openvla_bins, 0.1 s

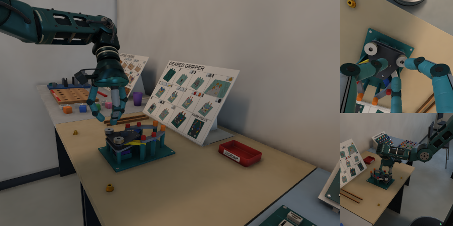R -170 12 566, -7 95 31, -52 -30 80, 34, tips 0 -26 152, 22 13 152, -22 12 152. Base. Camera 318, 7 -95 -31

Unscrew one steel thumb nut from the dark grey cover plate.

127 130 130 129 130 127 59 128 128 128 128 128 128 128 128 128 128 128 128
